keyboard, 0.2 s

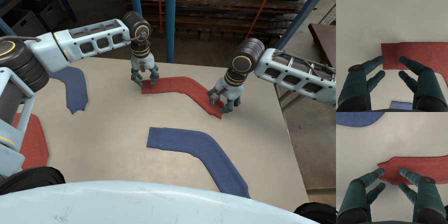R 202 481 312, 0 100 0, -65 0 76, 30, tips 19 -23 131, 19 23 131, -19 23 131, -19 -23 131. L -92 476 428, 0 100 -1, 99 0 11, 30, tips 19 23 131, 19 -23 131, -19 -23 131, -19 23 131. Base. Head 7 60. Camera 1348, 0 87 50, 100 0 0

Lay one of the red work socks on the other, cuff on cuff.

R> f14 L> f17 w1
